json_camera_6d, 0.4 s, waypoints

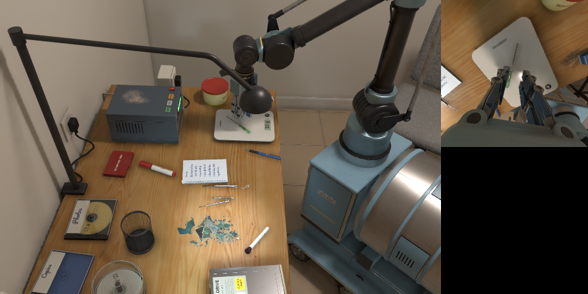R 79 -125 1456, 0 71 70, 74 -47 48, 30. Camera 1011, 0 -71 -70
{"arm": {"position": [0.079, -0.125, 1.456], "rotation": [-0.674, -0.517, 0.527, 0.739, -0.471, 0.482], "gripper": 0.030}}

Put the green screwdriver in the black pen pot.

{"arm": {"position": [0.093, -0.099, 1.448], "rotation": [-0.668, -0.525, 0.527, 0.744, -0.470, 0.474], "gripper": 0.022}}
